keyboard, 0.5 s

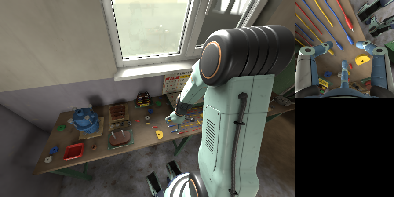R 191 640 357, -2 100 1, -76 0 -65, 67, tips 0 -42 146, 36 21 146, -36 21 146. Base. Head -26 46. Camera 1427, 0 72 70, 100 0 0

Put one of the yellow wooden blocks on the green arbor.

> d113 f5 w46 e20
